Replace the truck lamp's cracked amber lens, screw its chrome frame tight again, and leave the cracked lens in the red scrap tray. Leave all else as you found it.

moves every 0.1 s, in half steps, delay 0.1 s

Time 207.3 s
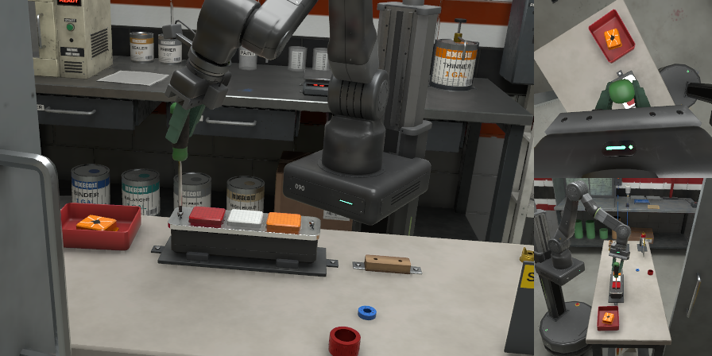C521 R467583505467592523555499583032e536486559

R503506503499576502500
R501504503497556501500
R501496503497530501500
R501490503498504499500
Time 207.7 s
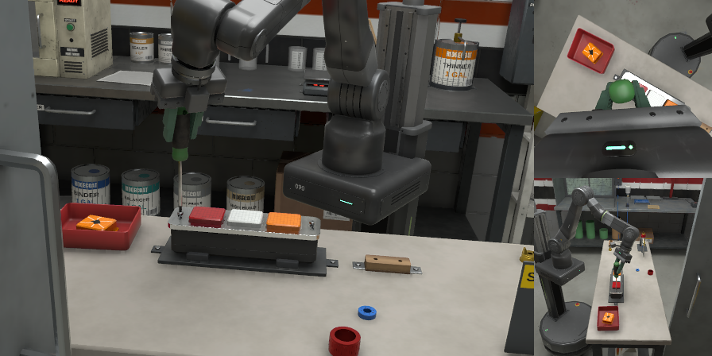C521 R467583505481591536588500547032e530492550

R501488503498478499500
R499490504498452499500
R499494502499428502500
R500498500499412502500
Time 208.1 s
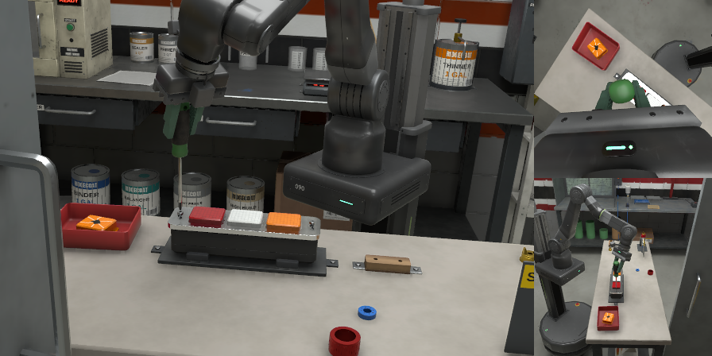C521 R467582506474592530574500567032e532490553

R500498500500400500500
R498498499501392498500
R500498500500392500500
R503498499500396500500
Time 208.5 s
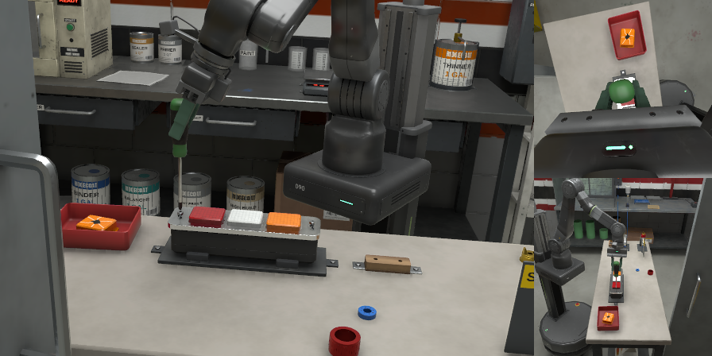C521 R466582505460592503507500600032e538483565

R503498499500404500500
R501498498500412500500
R503498499500416500500
R504498499500416500500
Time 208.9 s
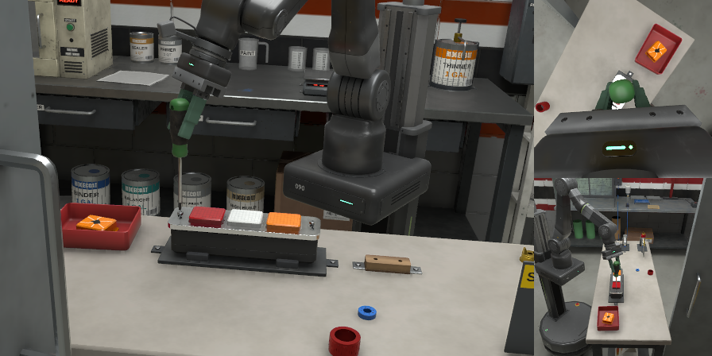C521 R467582504468592476440500580032e540479574

R502498501500416500500
R502498501502414501500
R504498499502412501500
R506498500500408500500
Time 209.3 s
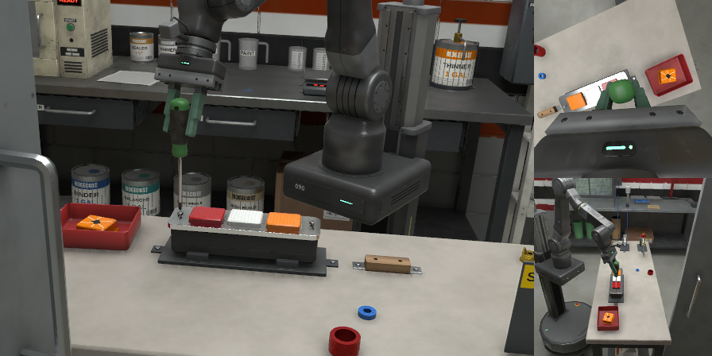C521 R467582504489592462404500528032e537479577

R506498502500400500500
R504498501500390500500
R504500501500386500500
R503500503500388500500
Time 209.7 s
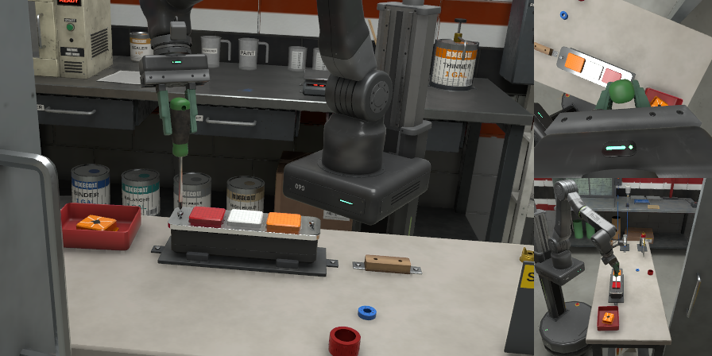C521 R468581504519592465412500453032e527483572

R504498506500388500500
R504498506498388499500
R504500506498388499500
R504500506500392500500
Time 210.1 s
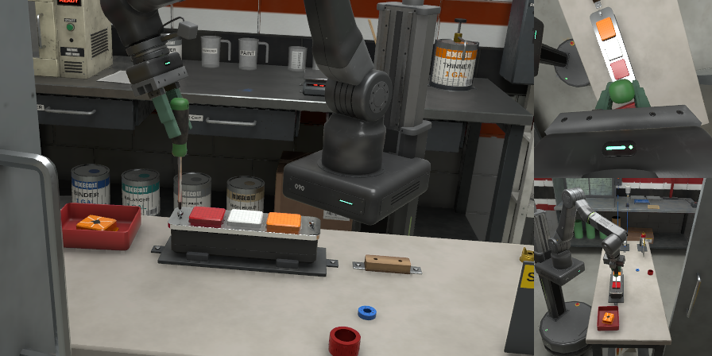C521 R468581505539592491477500403032e516491562

R503498505500408500500
R501498503500426500500
R501500503500446500500
R501502503500464500500
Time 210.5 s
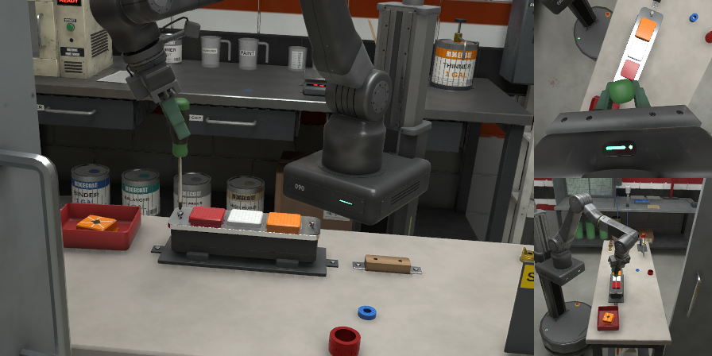C521 R468581505537592517541500409032e514497552

R501504503500482500500
R501506503
R501508503
R501508503
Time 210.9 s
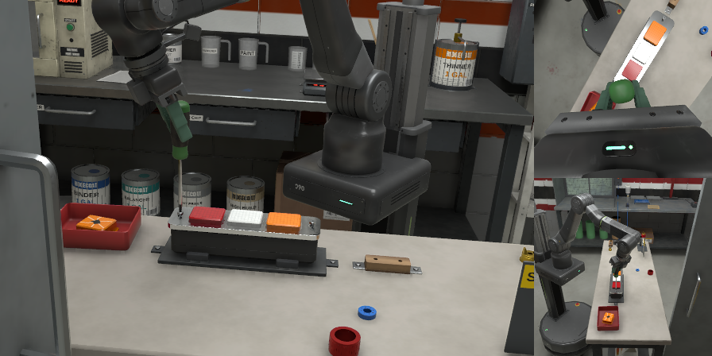C521 R468583505535591521552500414032e515498550

R501506503
hold
hold
R502506501500522500500
R500506500500548500500
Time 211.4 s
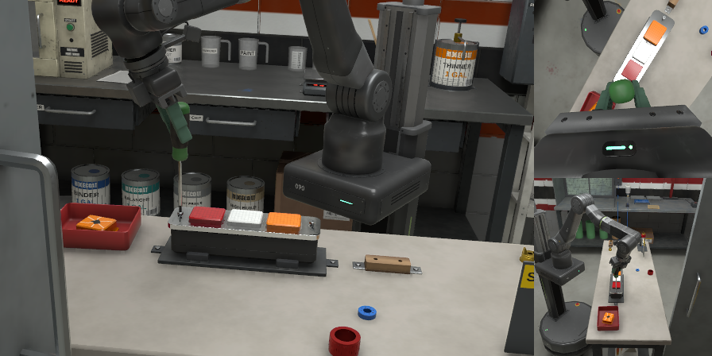C521 R468583505535591521551500414032e514499550

R500506500499570502500
R502506501499584502500
R502506501501598503500
R501506498502606501500
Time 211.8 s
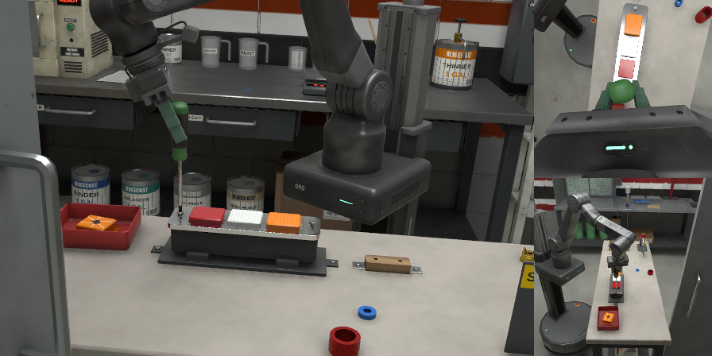C521 R468583505541591502506499400032e514496556

R501506498502610501500
R501506498502610501500
R501506498502610501500
R500506500502610501500
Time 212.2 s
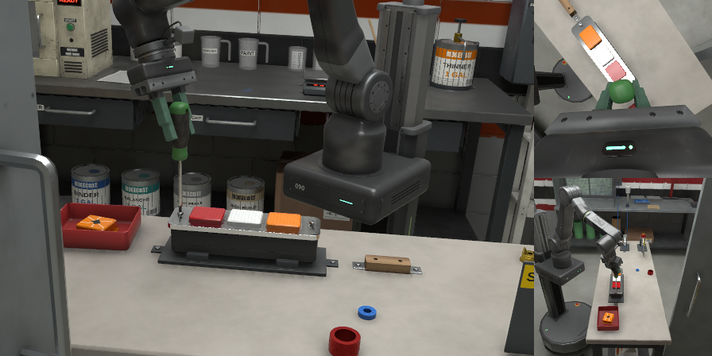C521 R468583505530591472432499426032e520488567

R498506499503610499500
R498506499503608499500
R498506499503600499500
R499506502503590499500
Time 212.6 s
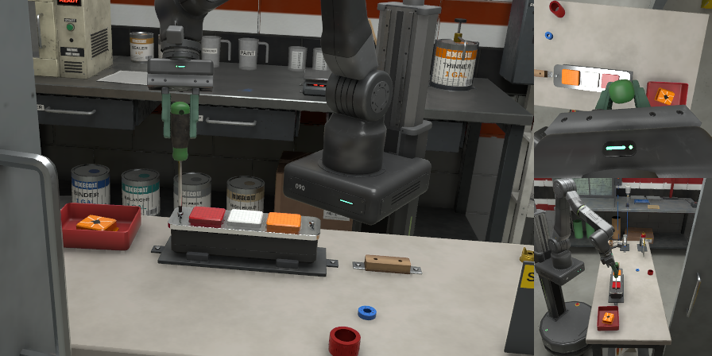C521 R467583504500591459400500499032e532481575

R499506502501584498500
R499506504501582498500
R499506502501582498500
R499506502501582498500
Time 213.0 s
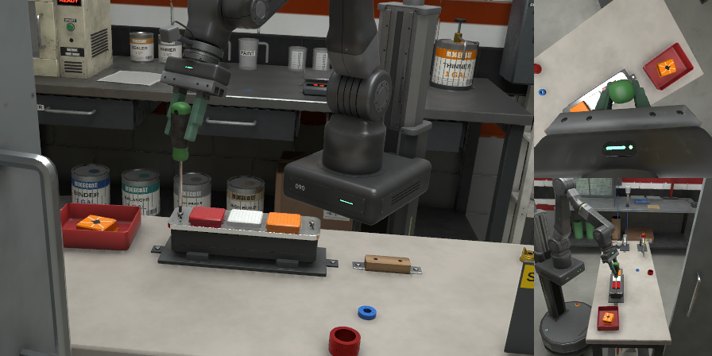C521 R467583504475591468420500560032e538479576

R501506503501584498500
R501506504501588498500
R501506504499596497500
R501506504499604497500
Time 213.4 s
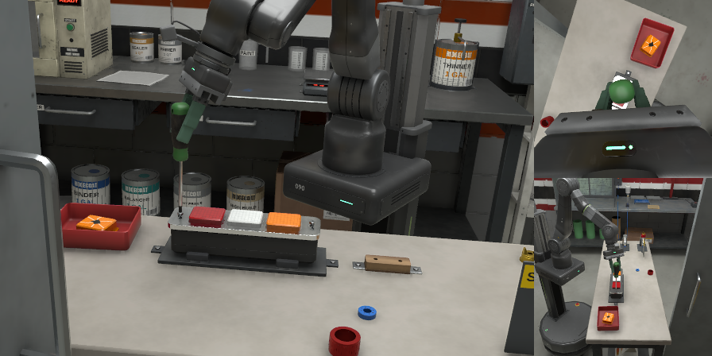C521 R467583505461591489471499596032e540481570

R501506504498608499500
R503506505500608500500
R503506503497602501500
R503506503497592501500
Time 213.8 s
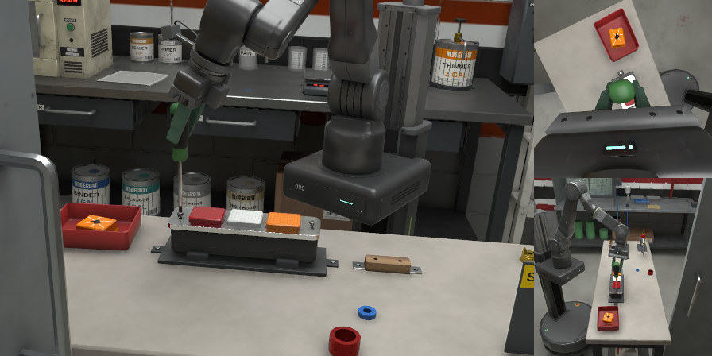C521 R467583505465592520547499588032e536486558

R503506503497576501500
R503504503497556501500
R501496503497530501500
R501490503498506499500
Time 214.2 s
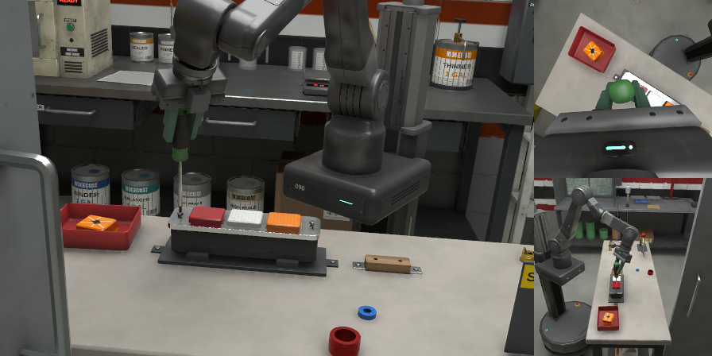C521 R467583505480591536587499549032e530492550

R499488502498478499500
R499490504499452502500
R499494502499428502500
R500498500500412500500
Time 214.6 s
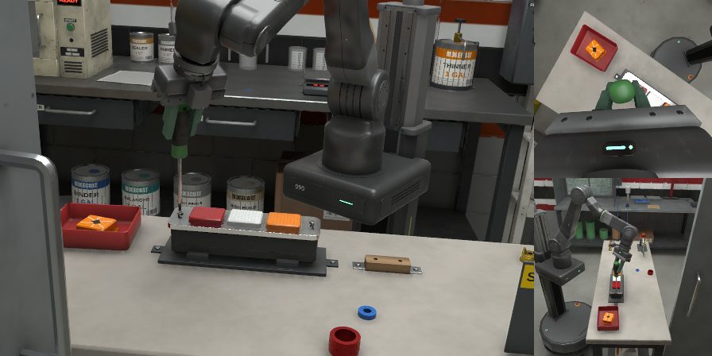C521 R467582506475592532579500561032e532490553

R500498500501400498500
R501498498500392500500
R501498498498392499500
R501498498500394500500
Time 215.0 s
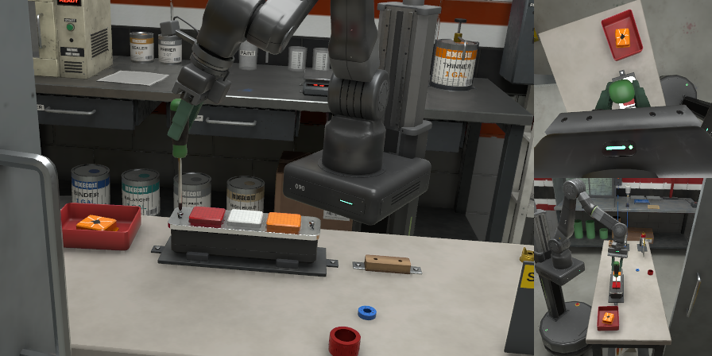C521 R466582505460592507517500599032e538483564

R501498498500402500500
R502498501500412500500
R502498501500418500500
R504498499502418501500
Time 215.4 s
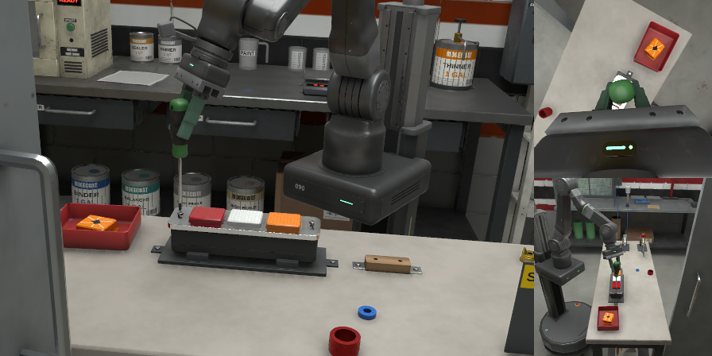C521 R467582504466592478446500584032e540479574

R504498499502418501500
R504498501500418500500
R504498501500414500500
R504498501500408500500
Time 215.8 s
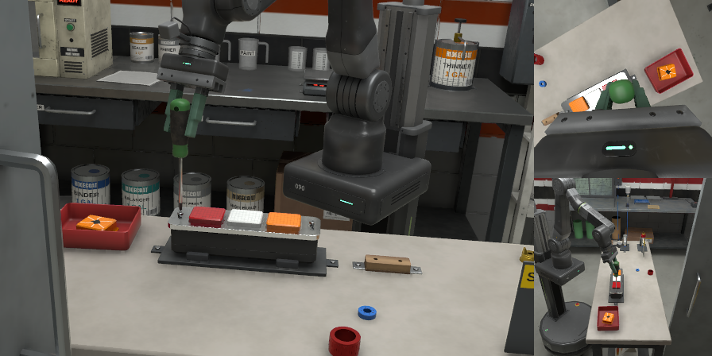C521 R467582504485592463407500538032e537479577

R504498501500400500500
R504500501500392500500
R506500502500388500500
R505498504500388500500
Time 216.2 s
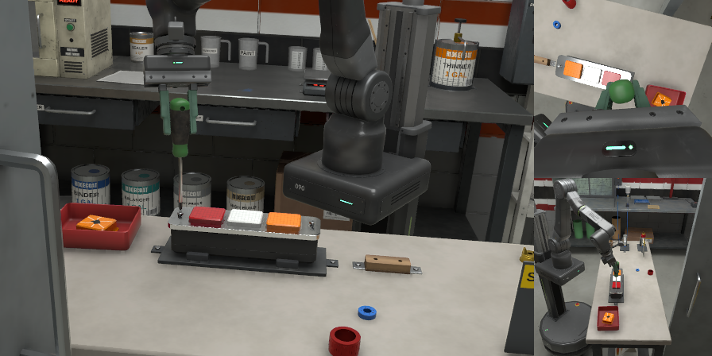C521 R468582504514592463406500465032e527483573

R505498504500388500500
R504500506500388500500
R504500506498388499500
R503498505498390499500
